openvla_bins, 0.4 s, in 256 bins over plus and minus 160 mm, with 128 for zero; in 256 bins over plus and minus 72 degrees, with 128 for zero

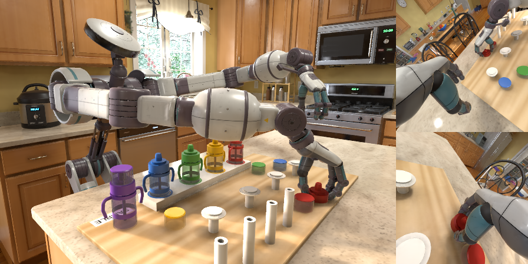R 357 177 784, 0 98 21, 100 0 1, 49, tips 22 20 153, 34 89 155, 8 89 154. L 453 -75 1070, 0 98 21, -32 -20 93, 71, tips 21 -12 153, 34 -103 155, 9 -104 154. Base. Camera 373, 0 -98 -21

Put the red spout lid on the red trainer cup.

109 81 143 128 118 126 73 128 128 128 128 128 128 128 127 128 128 128 128 128 128 128 154 128 128 128 128 128 128 128 128 128 128 128 128
